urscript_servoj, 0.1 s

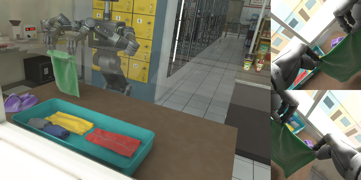R joints 91 24 -75 95 48 -81 58, 573 -30 1127, 21 0 -98, 96 19 21, 0, tips 16 37 125, 22 51 126, 7 51 126, -13 47 122, -28 49 109. L joints 80 36 -59 101 48 -82 44, 574 139 1127, 21 0 -98, -96 18 -21, 1, tips 16 -37 125, 21 -52 126, 5 -53 126, -12 -47 122, -27 -49 109. Torso joints 333. Base. Camera 1587 1092 1463, -83 -40 -38, -46 88 9
servoj([1.5819, 0.4135, -1.3046, 1.6666, 0.8385, -1.4079, 1.0125]) # right
rq_move(255) # right
set_thumb([0.016, 0.037, 0.125]) # right
set_index([0.022, 0.051, 0.126]) # right
set_middle([0.007, 0.051, 0.126]) # right
set_ring([-0.013, 0.047, 0.122]) # right
set_little([-0.028, 0.049, 0.109]) # right
servoj([1.3933, 0.6368, -1.0371, 1.7711, 0.8367, -1.4380, 0.7688]) # left
rq_move(252) # left
set_thumb([0.016, -0.037, 0.125]) # left
set_index([0.021, -0.052, 0.126]) # left
set_middle([0.005, -0.053, 0.126]) # left
set_ring([-0.012, -0.047, 0.122]) # left
set_little([-0.027, -0.049, 0.109]) # left
set_torso([0.333])
set_base([0.000, 0.000, 0.0000])

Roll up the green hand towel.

servoj([1.6317, 0.3703, -1.3109, 1.5190, 0.8607, -1.3434, 0.9337]) # right
set_thumb([0.020, 0.075, 0.105]) # right
set_index([0.019, 0.030, 0.116]) # right
set_middle([0.005, 0.041, 0.120]) # right
set_ring([-0.013, 0.048, 0.122]) # right
set_little([-0.027, 0.050, 0.109]) # right
servoj([1.4427, 0.5830, -1.0334, 1.6297, 0.8366, -1.3882, 0.6959]) # left
rq_move(255) # left
set_thumb([0.019, -0.074, 0.105]) # left
set_index([0.019, -0.030, 0.116]) # left
set_middle([0.005, -0.043, 0.120]) # left
set_ring([-0.012, -0.048, 0.122]) # left
set_little([-0.028, -0.048, 0.109]) # left
set_torso([0.331])
